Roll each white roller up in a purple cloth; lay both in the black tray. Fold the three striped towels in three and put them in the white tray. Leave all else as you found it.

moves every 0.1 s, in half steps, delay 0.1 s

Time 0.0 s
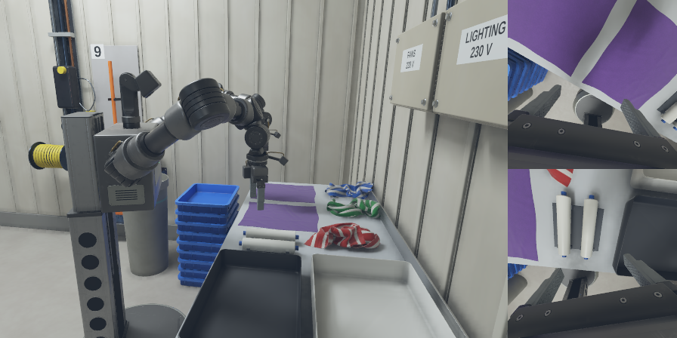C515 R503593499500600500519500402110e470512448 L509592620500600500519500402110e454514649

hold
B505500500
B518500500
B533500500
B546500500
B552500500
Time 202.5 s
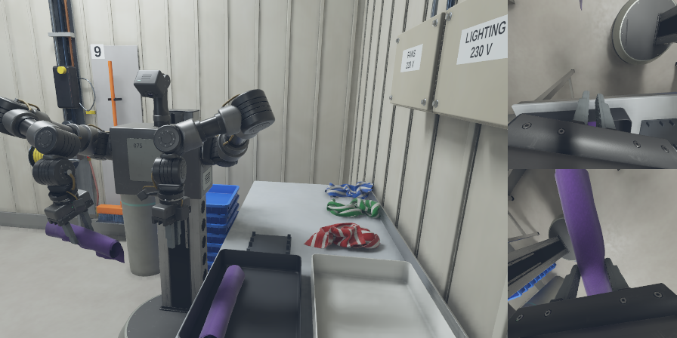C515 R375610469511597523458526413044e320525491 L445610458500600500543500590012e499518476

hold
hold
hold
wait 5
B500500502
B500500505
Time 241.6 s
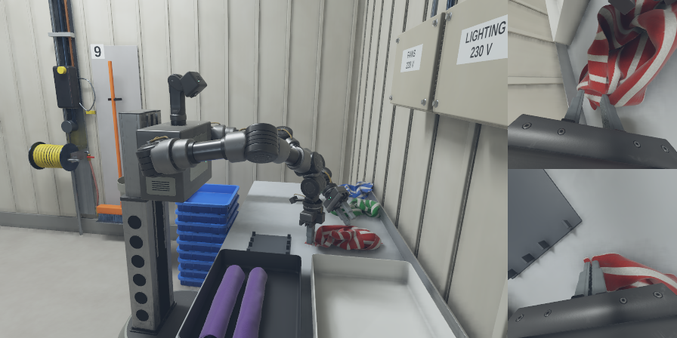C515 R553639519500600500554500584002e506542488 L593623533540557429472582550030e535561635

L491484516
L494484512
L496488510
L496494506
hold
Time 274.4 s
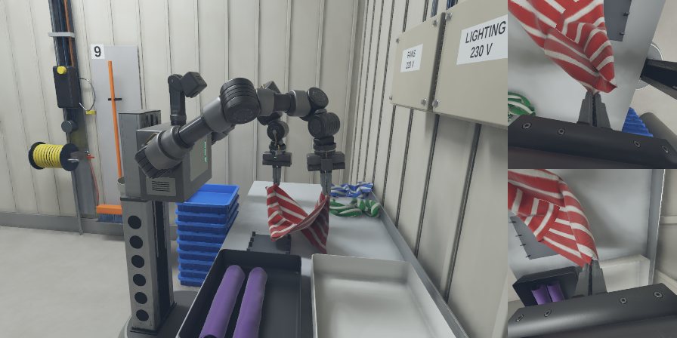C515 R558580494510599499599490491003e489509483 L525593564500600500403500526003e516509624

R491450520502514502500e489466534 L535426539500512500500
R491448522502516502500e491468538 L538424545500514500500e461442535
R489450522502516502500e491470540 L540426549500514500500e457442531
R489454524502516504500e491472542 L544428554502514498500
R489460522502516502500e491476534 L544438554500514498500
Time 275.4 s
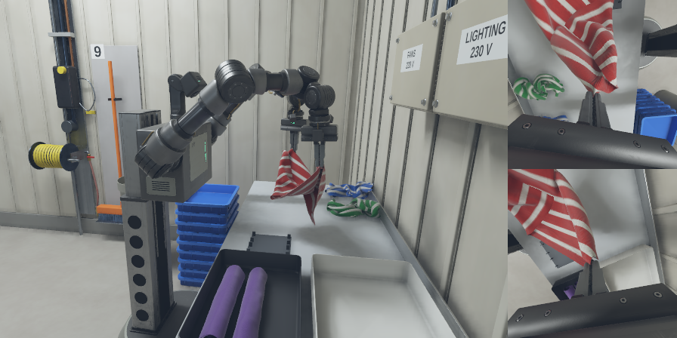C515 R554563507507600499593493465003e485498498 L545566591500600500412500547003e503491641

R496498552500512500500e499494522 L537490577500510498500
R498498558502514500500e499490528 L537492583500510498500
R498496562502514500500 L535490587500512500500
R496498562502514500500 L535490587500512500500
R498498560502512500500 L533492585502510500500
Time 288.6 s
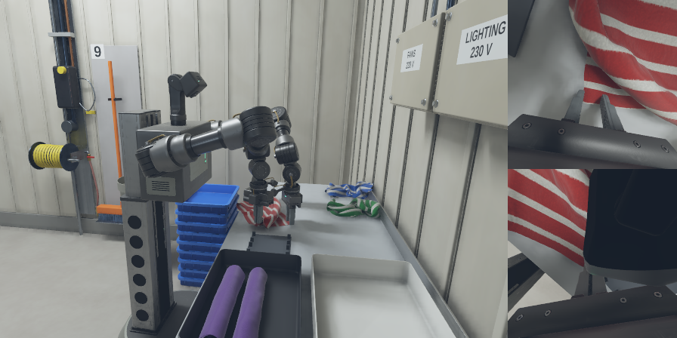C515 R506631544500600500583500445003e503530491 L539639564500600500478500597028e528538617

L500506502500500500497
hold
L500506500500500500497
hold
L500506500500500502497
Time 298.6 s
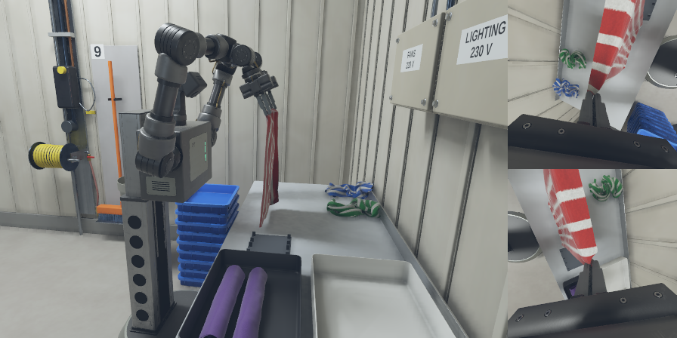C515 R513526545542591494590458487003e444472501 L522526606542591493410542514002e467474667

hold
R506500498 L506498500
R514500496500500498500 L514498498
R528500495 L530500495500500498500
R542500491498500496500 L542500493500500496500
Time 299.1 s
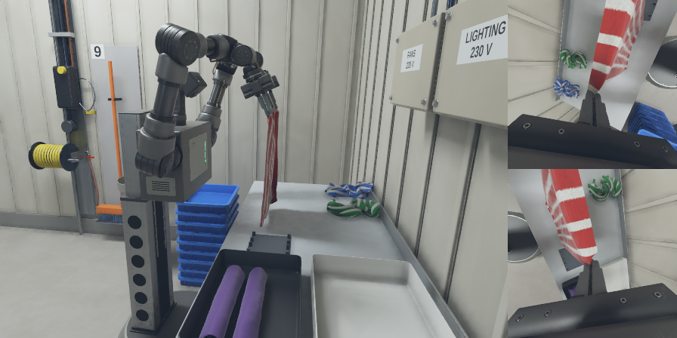C515 R516525544542590494589457487003e445472501 L525525605542590494411543514002e468474666

R556498490498500496500 L554500492500498494500
R564498490500500496500 L562498490498500494500
R572498488500500494500 L572498488498500494500
R579498487498500492500 L578498489498500494500e531506469
R583498487498500492500 L585498487500500492500e531506465
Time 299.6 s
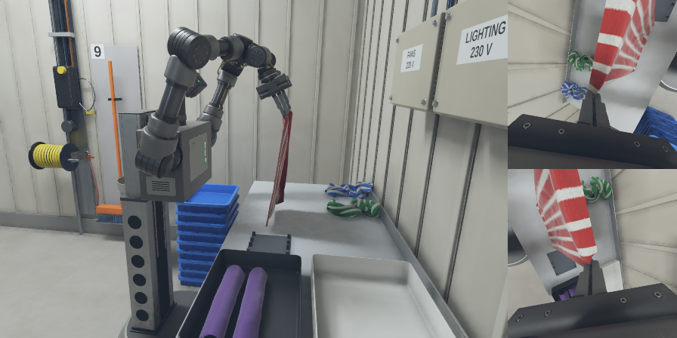C515 R533525542546589493588454487003e454475505 L542525603546589493412546513002e476475660

R587498487498500492500 L587498487498500492500e535510463
R589498485 L588498487498500492500e539512463
R589498485498500492500 L588498487498500492500e539514459
R587498487498500492500 L587498487498500492500
R581498487498500492500 L581498487498500492500
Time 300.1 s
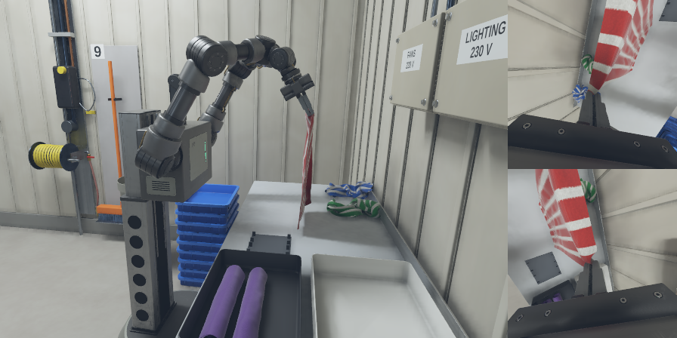C515 R555525539551586492585449488003e466480513 L564525600550586492415551513002e486479649

R575498487500500492500 L575496487498500492500
R568498488 L568496488e541526461
R558498490498500494500 L558498492500500494500
R548498494 L548500492
R534498495500500496500 L534498495500500496500
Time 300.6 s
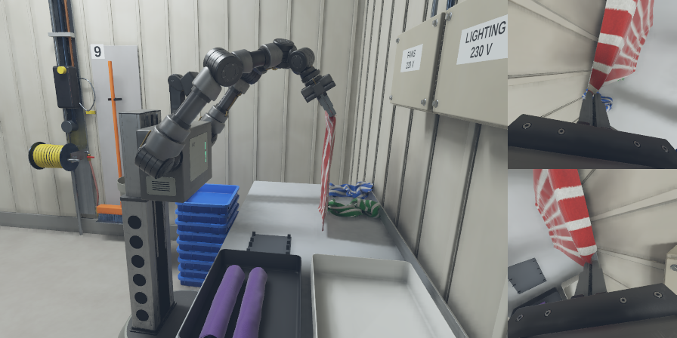C515 R572525536554584492583445488003e476488522 L581525597554584492417555513002e495484640

R520496497 L520496497
R506498496 L508498498
R498500500 L498500500
R494504502 L492504502
R490506504 L490506504
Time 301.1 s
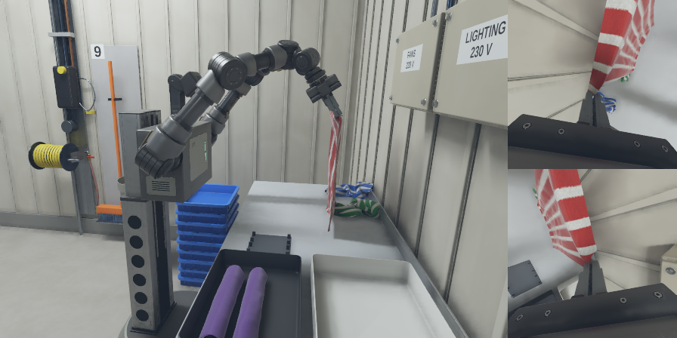C515 R574525535555583492582444488003e478489522 L583525597555583492418556513002e496485639

R482508503 L482510503
R474512503500500504500 L472512503500500504500
R462516505500500506500 L460516505500500506500
R454522508502500508500 L454522508502500510500
R448528508502500510500 L450528508502500510500
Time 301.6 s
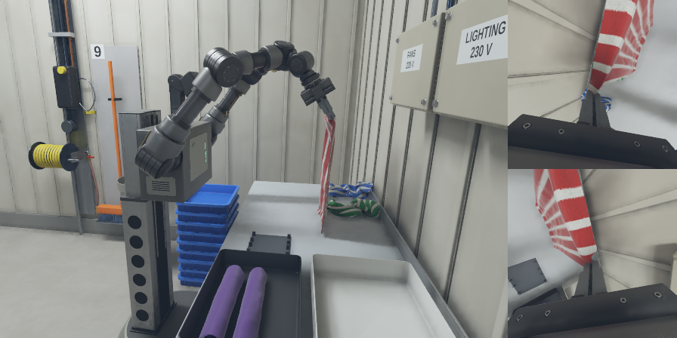C515 R567529537552585492584447488003e474486516 L576529598552585492416553513002e494484645

R446536508502500512500 L446536508502500512500
R442544508502500512500 L442544508502500512500e489496536
R438552510502500514500 L438552512502500514500e489496536
R432558510504500514500 L432558512502500514500e495500538
R430564510504500514500 L430562510502500514500
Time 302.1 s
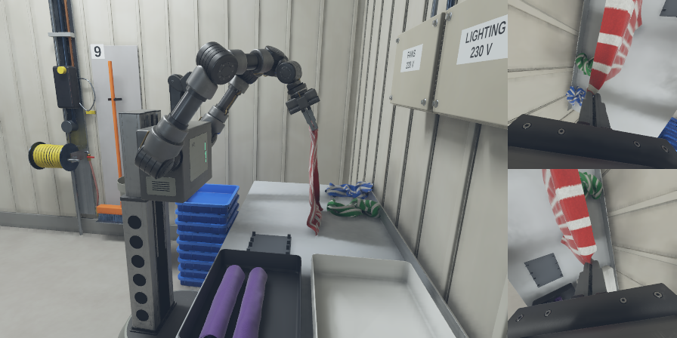C515 R551541539543590494589457487003e471484506 L560541600543590493411543513002e492483655

R430568510503500516500e495502462 L430566512503500516500
R430570512501500518500 L430570512503500516500
R430568512501500516500 L432570512503500516500
R432566512503500516500 L432568512501500516500
R436562510503500516500 L436562510501500518500
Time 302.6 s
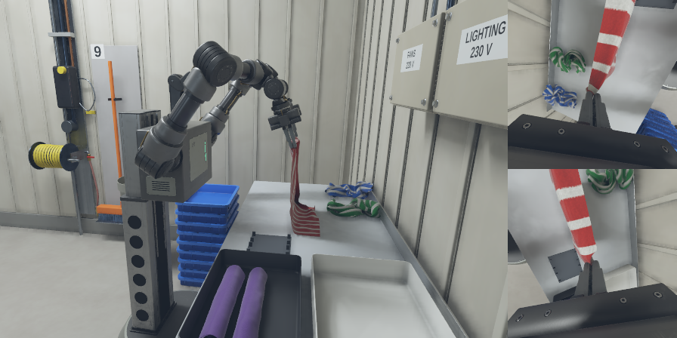C515 R533558542531595495594469486002e471486497 L542558603531595495406532514002e495487663

R442558508503500516500 L440558508503500518500e512512514
R444556508503500516500 L444556510503500518500
R444554508503500518500 L446554508503500516500
R444554508501500518500 L444554508501500516500
R444554510501500518500e518520491 L444554510501500518500
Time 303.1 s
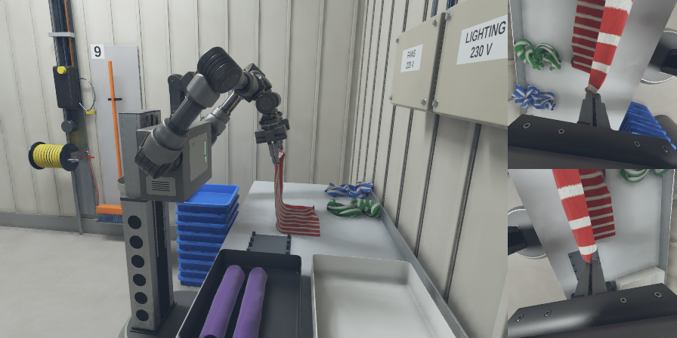C515 R519572544517598497597482485002e476491492 L528573605518598498403518515002e499491666

R444556510503500520500e520522489 L444554510503500520500
R444556510503500520500e526528487 L444556510503500520500e532530503
R444556508503500520500e535538485 L444556508503500520500
R446554508503500520500 L446554508503500520500
R450550508503500520500 L450550508503500520500
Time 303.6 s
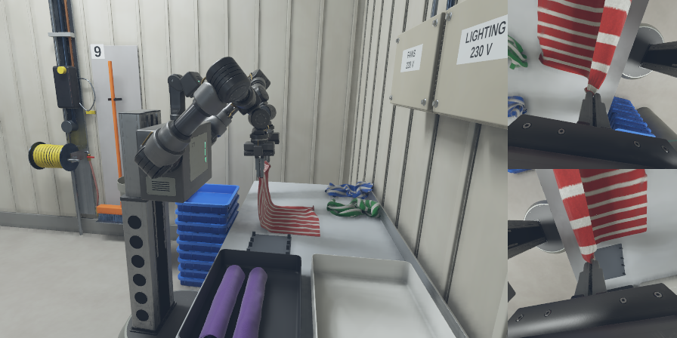C515 R504587546501600500599499485002e483499489 L513587607501600500401501515002e506498668

R452548508503500518500 L452548508503500518500
R456544506503500516500 L456544506501500518500
R460538507503500516500 L460538507501500516500
R468532505504500514500 L468532505502500512500
R472526503502500510500 L474528505502500510500
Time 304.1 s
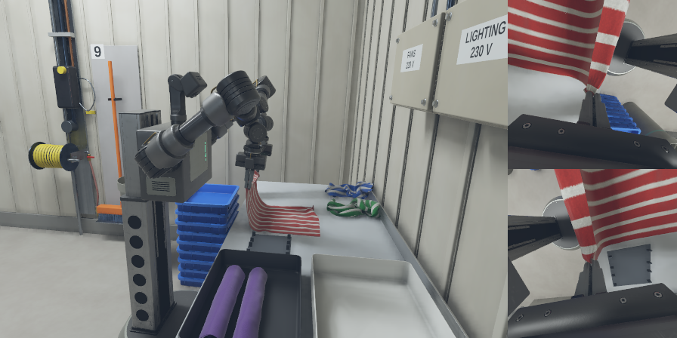C515 R494598548486599502598514485002e490507488 L503597609487599502402487515002e512505667

R480518503502500506500 L480520501502500508500
R488512502500500504500 L486512502
R494506500500500504500 L492504502500500502500
R498502500
hold
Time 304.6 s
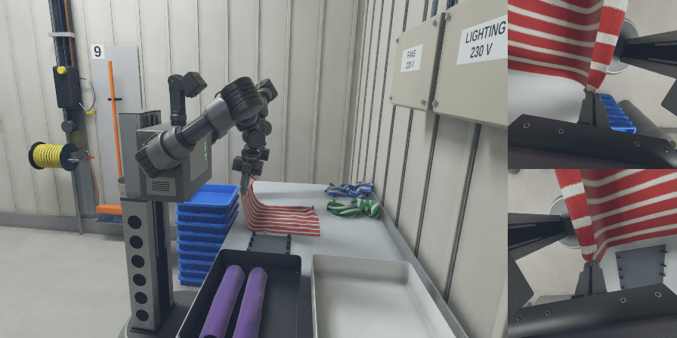C515 R491601548482598503597518485002e491510487 L500600610483599502403483514002e514507667

hold
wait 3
R506502498500500498500 L506504500500500498500
R512508496500500494500 L514508498500500496500
R522514495498500492500 L522514497498500492500
R528520493498500490500 L530520497498500490500e506504490
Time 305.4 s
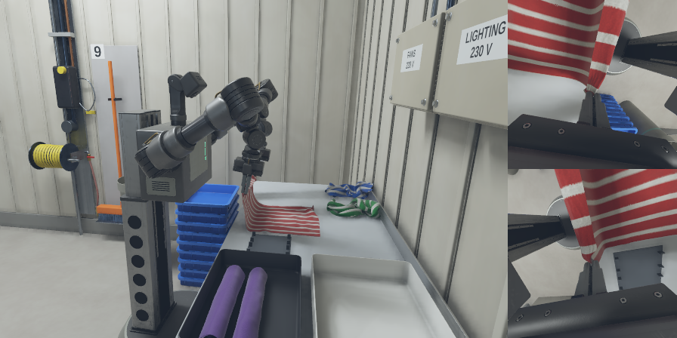C515 R493602547486599502598514485002e492511488 L502602609486599502402486514002e515508666

R536524493498500486500 L536524497498500486500
R538528493497500484500 L540528495499500484500
R538528493497500484500e510506512 L538528495497500484500
R536530493497500484500e510508510 L536530497496500486500
R532530493498500486500e510512508 L534528497498500486500
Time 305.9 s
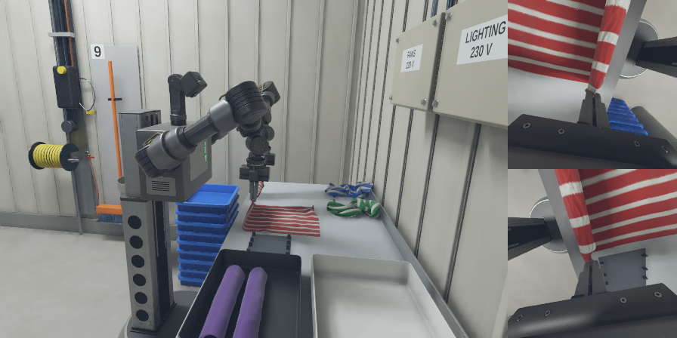C515 R503609546498600500599502485002e495513490 L512609608498600500401498515002e518511664

R530530495498500486500 L530530495498500486500
R528530495498500486500 L528530493498500486500
R528534495498500486500 L528534495498500486500
R526536495496500486500 L528536497496500486500
R526536495496500488500 L526536497496500486500
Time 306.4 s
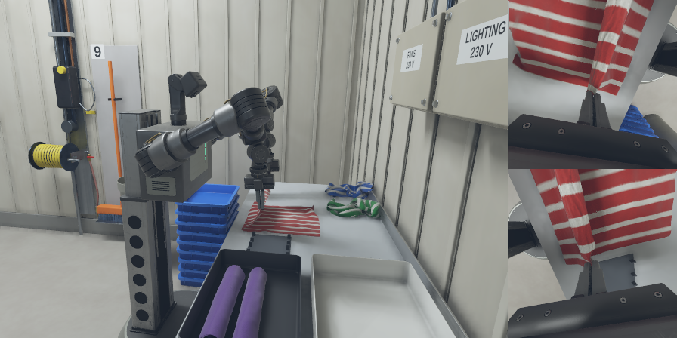C515 R510618544510599498598490485002e498518493 L519617607510599499402510515002e522517660

R522534497498500488500 L522534497498500488500
R518532497498500490500 L518534497498500490500
R516534497498500490500 L514534496498500490500
R514536498498500490500 L514536498498500490500e513524482
R514536498500500490500 L514536498498500492500
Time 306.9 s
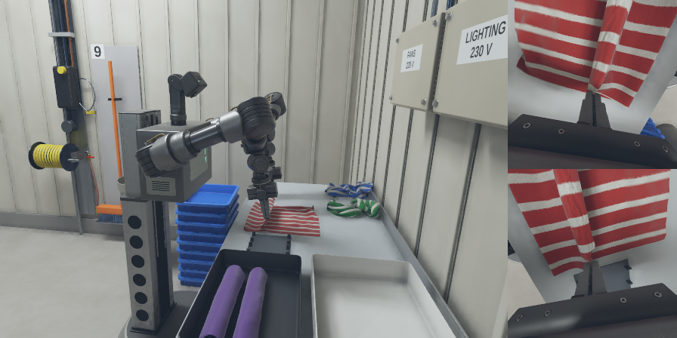C515 R515627544519598497597481485002e502525495 L524627607519598497403519514002e526524656

R512536498500500492500 L512536498498500492500
R510534498498500494500 L510534498498500492500
R508530498498500494500 L508530498500500494500
R506522500 L506522498500500496500
R504514498500500496500 L504514500500500496500
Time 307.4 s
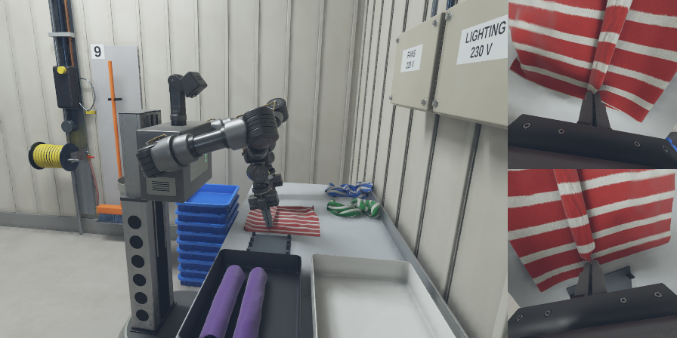C515 R518635544524597496596475485002e505532497 L527635606524597497404525514002e530531653

R502508498 L502508500
hold
hold
hold
R500500502 L500500502
R502502504 L502502504
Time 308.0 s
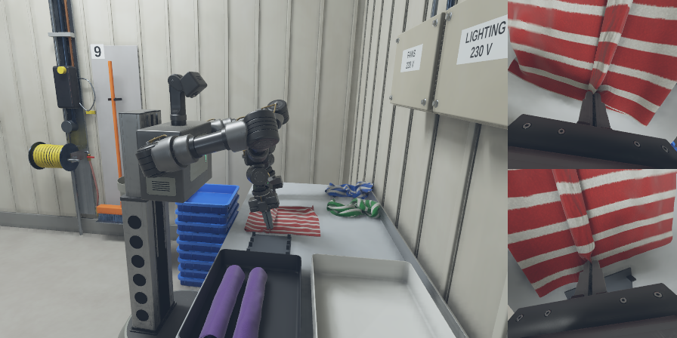C515 R518636544525597496596474485002e506533497 L527636606526597496404526514002e530532653

R502504506 L502502506
R502504506 L504504506
R502502506 L502504506
R502502504 L502502506
R502502502
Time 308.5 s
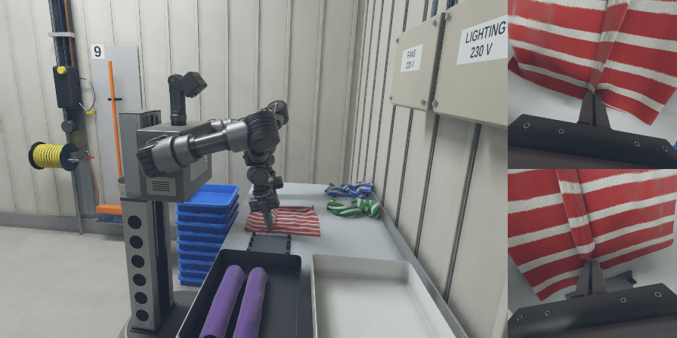C515 R518637545525597496596474485002e506534499 L528637608526597496404526514002e530533655

hold
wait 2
R502500500500500500535 L502500500500500500536
R506500500e498492504 L506500498
R510500498e498494502 L510500498
R510498498 L512500498
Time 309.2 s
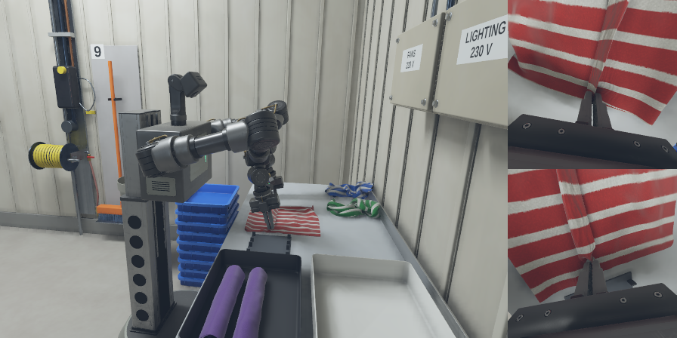C515 R519637545525597496596474485018e506533499 L529637608525597496404526514019e530533655

R510500498 L512500498
R510498498 L508498498
R508492498 L506492498
R504484498500500502500 L506484498500500502500
R502472498500500504500 L504472498500500504500
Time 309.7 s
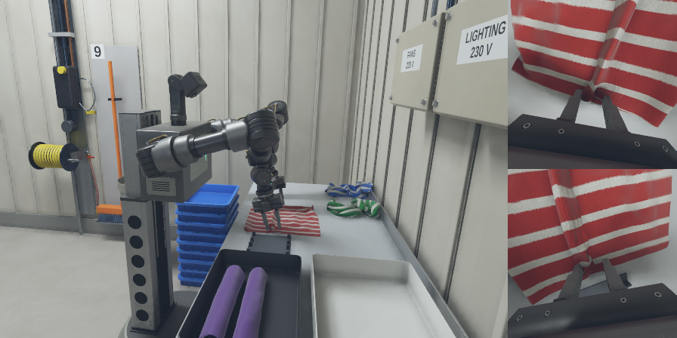C515 R522636545525597496596475485037e506532498 L531636607525597496404525514038e529532657

R502462500500500504500 L502464500500500504500
R502460500502500506500 L502462500502500506500
R504464500502500506500 L504462498502500506500e486466510
R512468498502500508500 L512466498502500508500e488470512
R520472497502500508500 L520470497502500508500
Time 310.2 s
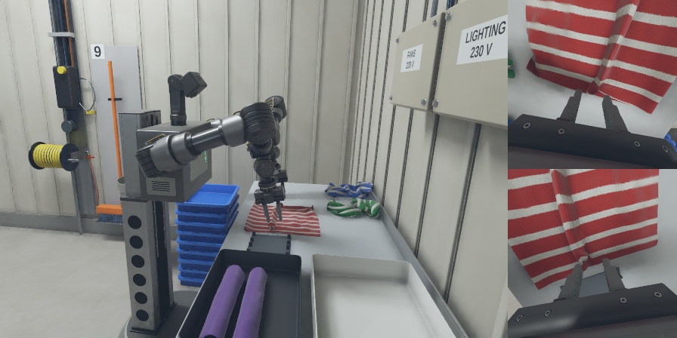C515 R523627544521598497597479485037e503526495 L532627607521598497403521515038e526525660

R532472493502500510500 L532472495502500510500
R542472491502500512500 L542474493502500512500
R552472488502500512500 L552474492502500512500
R557474486502500512500 L556474490502500512500
R559476486502500512500 L558476490502500512500
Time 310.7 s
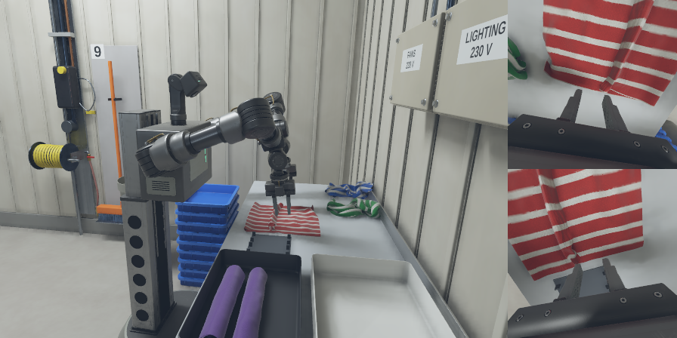C515 R533620542511599499598489485037e501524493 L542620606511599498402511515038e525523660

R557478486502500512500 L558478490502500512500
R552482488502500510500e503496526 L554482492502500510500
R546486490502500508500 L546484494502500508500e501494470
R534488493502500506500 L534488495502500506500
R520492495 L522492497
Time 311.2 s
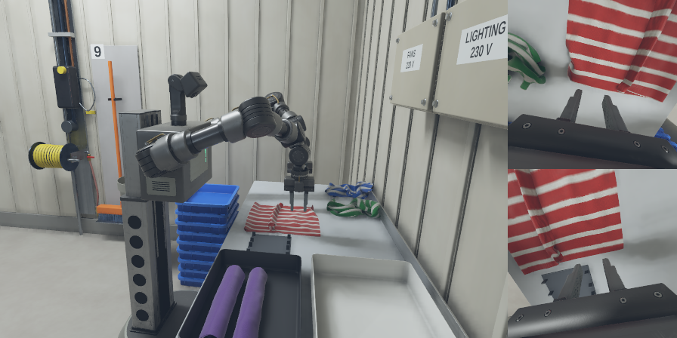C515 R546615539501600500599499485037e503524499 L556615604501600500401501515038e526522654

R510496496 L510498498
hold
hold
hold
R490502506500500500475 L488502496500500500475
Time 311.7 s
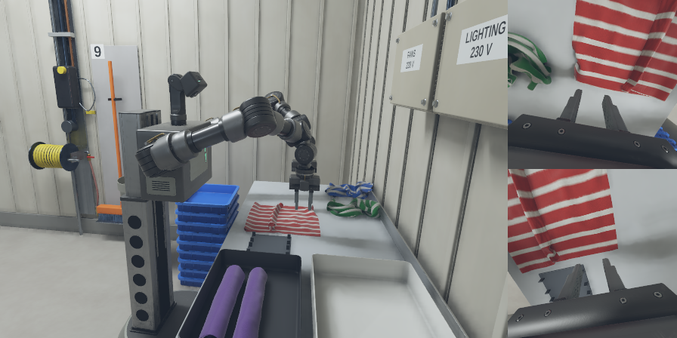C515 R548614539500600500599500485037e503524500 L558614603500600500401500515038e526522653

R478506513 L476504491
R461510523 L458508487
R449512532 L443512484
R439516540 L431516480
R431518542 L423518477e500502492
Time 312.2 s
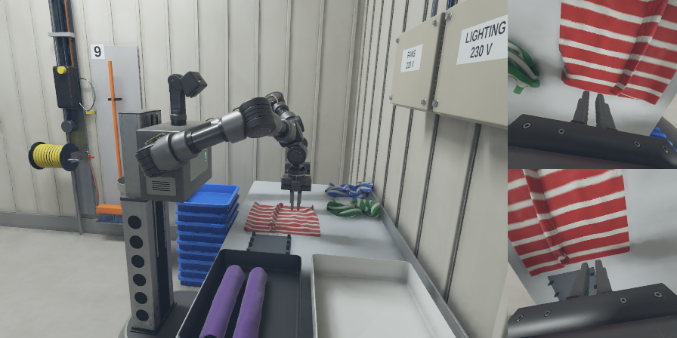C515 R538617545501600500599500485012e503524499 L546617600501600500401501515013e526523653

R430520544 L423520475e502502486
R433522540 L427522475e505506482
R443522534 L439522480e507510482
R455524528 L450524486e505510482
R467524521500500502500 L464524489
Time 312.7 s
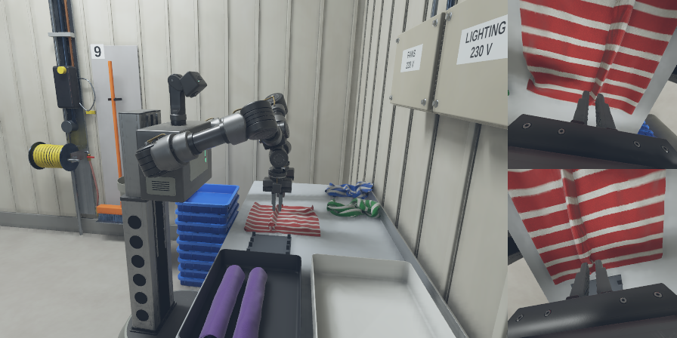C515 R522622554501600500599499485012e504527501 L529622594501600500401501515013e527525649

R475526515 L474526491
R480526511 L480526493
R484528507 L486526496
R488528506 L488528498
R492526504 L492526498
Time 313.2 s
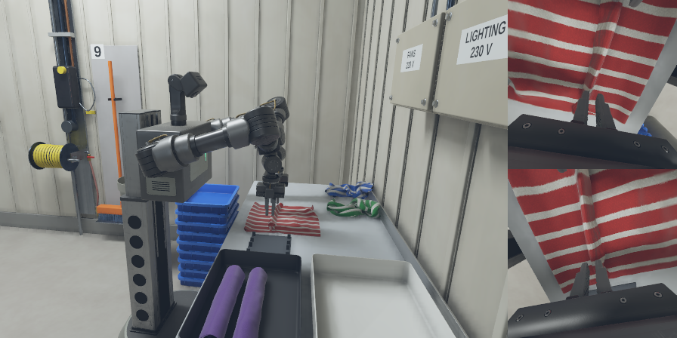C515 R517629557500600500599500485012e506532503 L525629593500600500401500515013e529529646

R498524502e504508508 L498524498
R506522500e504510508 L504522498
R512520498 L510522498
R516520497 L516520499
R520518497 L518518497
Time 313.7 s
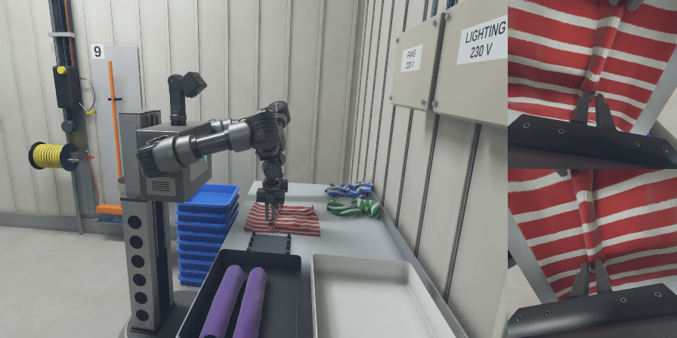C515 R519635557500600500599500485012e508536505 L526635592500600500401500515013e531534645

R518516497 L518516497
R516512497 L514512496
R512508496 L510508500
R508504494 L508504504
R504502490 L508502512
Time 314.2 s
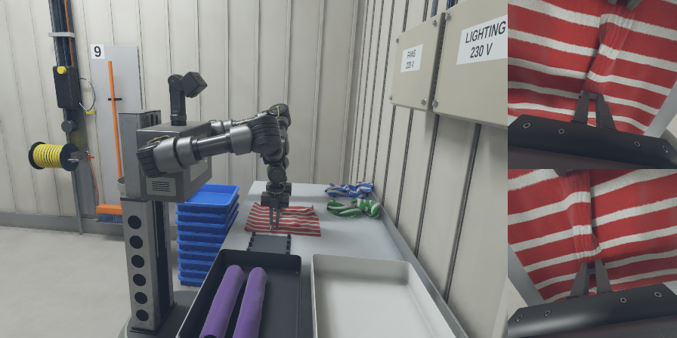C515 R523638556500600500599500485012e508538505 L530638592500600500401500515013e532537644

R501500484 L507500520
R497500478 L507498528
R497498474 L507498534
R497498470 L507500538
R499500470 L509500538e497496536
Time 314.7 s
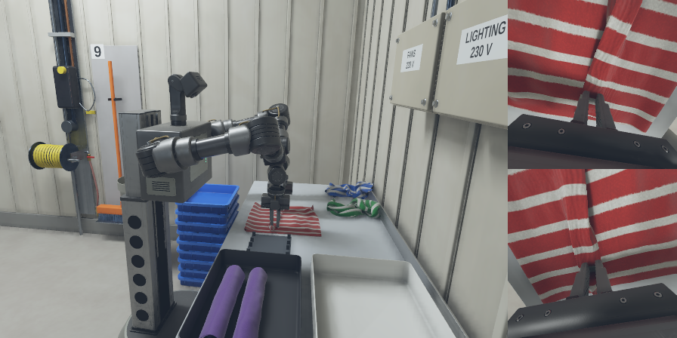C515 R523638550500600500599500485012e508538499 L531638599500600500401500515013e531537652

R499500472 L509500534e495492528
R499500478 L507500528
R501498482 L505498520
R504490488 L510490512
R508480492 L512480504
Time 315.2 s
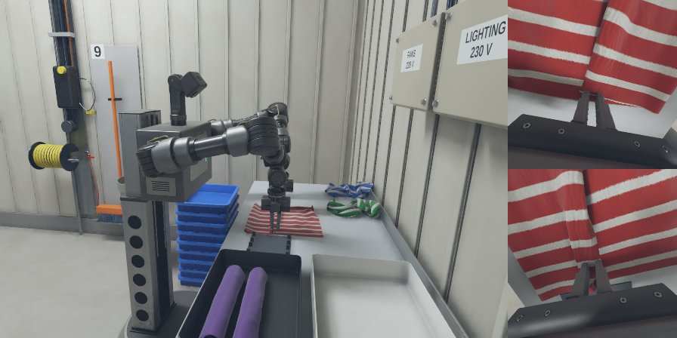C515 R523637545500600500599500485012e506537494 L533637606500600500401500515013e530535658

R514466494 L516466501
R518458493 L518458499
R522456493 L522456499
R524460493e490468504 L522460497
R530470493 L528468495
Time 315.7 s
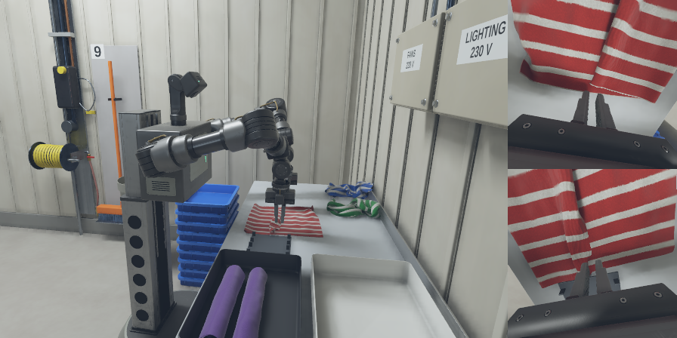C515 R528628543500600500599500485012e504531494 L538628606500600500401500515013e528529659

R536474491 L534476493
R544478490 L544480492
R552480488 L552480492
R558482488 L556480490
R560482488 L558482490e501494472
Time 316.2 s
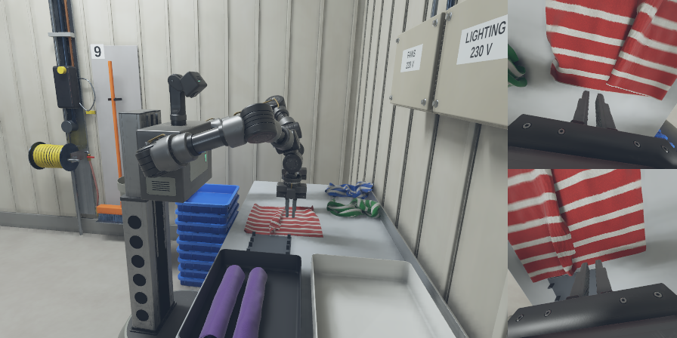C515 R540622541500600500599501485012e504528496 L550622604500600500401500515013e528527656

R560484488 L558484488e501494466
R558486488 L554486488e501496468
R552488488 L548488490e501498470
R544490492 L542490491
R532494493 L532492495
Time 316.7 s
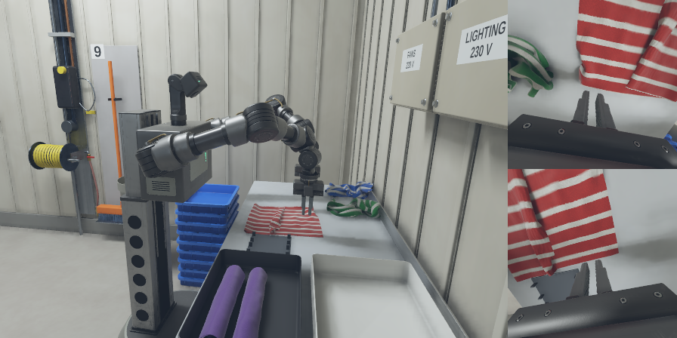C515 R554619538499600500599501485012e505529503 L563619601500600500401500515013e528526648

R522496497 L520496497
L510498498
R504498500
hold
hold
hold
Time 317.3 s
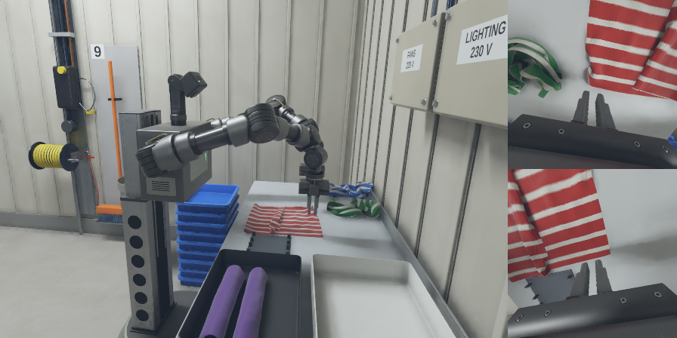C515 R557618538500600500599500485012e506529506 L566618601500600500401500515013e528527646

R500500500500502500521 L500500500500500500519
R502502498500508500500 L500500498
R504506498500514500500 L502502498
R506510498500520500500 L502506498
R508514498500524500500 L504508496
R510516498500530500500 L504510496
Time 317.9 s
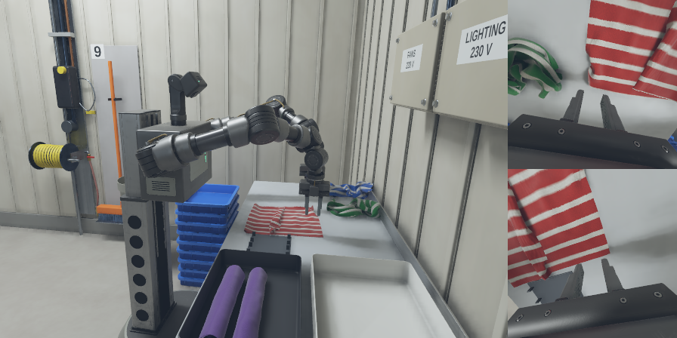C515 R558619537500600500597500474033e507532506 L566619600500600500401500515032e529527645

R510518496500532500500 L504510496
R512520496500534500500 L504512496
R512522496500536500500 L504512496
R512522498500536500500 L504514498
R510524496500534500500 L504514498
